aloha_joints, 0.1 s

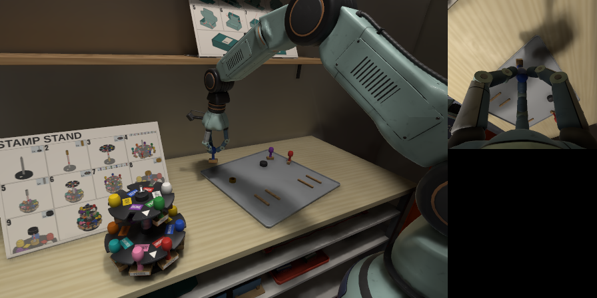R joints 2 40 76 0 50 73, 626 -20 150, 13 -1 -99, 27 -96 5, 19, tips 0 -18 146, 14 9 146, -15 8 146. Torso joints 308. Base. Camera 21 451 493, 69 -60 -41, -65 -76 3
[0.029, 0.704, 1.334, -0.007, 0.881, 1.267, 0.13, 0.000, -0.018, 0.146, 0.014, 0.009, 0.146, -0.015, 0.008, 0.146, 0.308, 0.000, 0.000, 0.000]

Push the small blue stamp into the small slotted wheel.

[-0.053, 0.684, 1.324, 0.011, 0.928, 1.162, 0.03, 0.000, -0.008, 0.142, 0.001, 0.001, 0.139, -0.002, 0.001, 0.139, 0.308, 0.000, 0.000, 0.000]
